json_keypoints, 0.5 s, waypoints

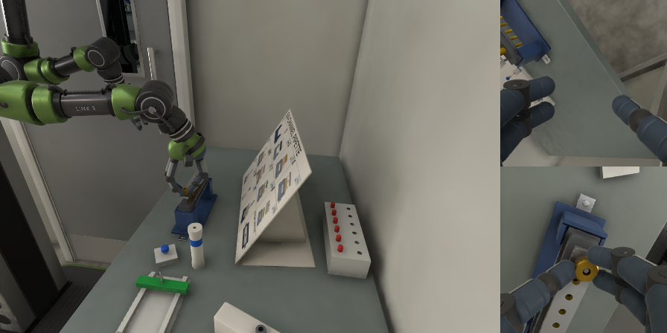R 638 -63 134, -11 -6 -99, -88 -45 12, 10, tips 0 -15 145, 12 11 146, -12 14 147. L 390 197 200, 52 -18 -84, -58 65 -49, 46, tips 0 32 146, 12 -31 147, -12 -31 147. Base. Camera 885 -650 533, -12 87 -47, 99 14 2
{"right": {"points": [651.2, -55.7, 252.8, 651.6, -55.7, 131.9, 624.8, -69.4, 135.6], "thumb": [0.0, -14.6, 145.3], "index": [11.5, 11.3, 146.2], "middle": [-11.5, 14.1, 146.7]}, "left": {"points": [328.1, 218.0, 300.6, 371.2, 218.6, 183.8, 409.5, 175.4, 216.5], "thumb": [0.0, 32.2, 145.8], "index": [11.5, -31.2, 146.7], "middle": [-11.5, -31.2, 146.7]}, "base": [0.0, 0.0, 0.000]}

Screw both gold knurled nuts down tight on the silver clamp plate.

{"right": {"points": [651.1, -55.3, 252.3, 647.0, -57.6, 131.9, 629.3, -66.7, 134.4], "thumb": [0.0, -9.6, 142.9], "index": [11.5, 8.6, 145.1], "middle": [-11.5, 9.8, 145.2]}, "left": {"points": [366.6, 143.1, 270.1, 447.0, 163.5, 182.1, 466.6, 160.6, 204.4], "thumb": [0.0, 8.2, 139.9], "index": [11.5, -10.9, 143.1], "middle": [-11.5, -10.9, 143.1]}, "base": [0.2, -0.6, 0.000]}
